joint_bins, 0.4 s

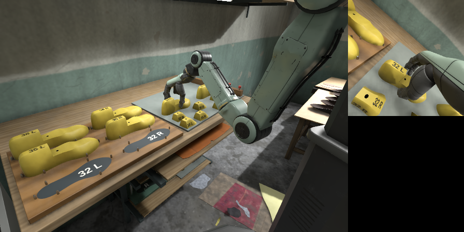R joints -14 8 118 10 -90 -13, 560 172 48, 0 0 -100, 87 50 0, 56, tips 19 18 149, 31 94 150, 8 93 150, -13 49 79. Torso joints 662. Base. Camera -256 448 444, 83 -28 -48, -31 -95 2

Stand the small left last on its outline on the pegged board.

128 126 125 128 133 127 125 128 128 128 128 128 128 128 128 128 128 128 128 128 128 128 128
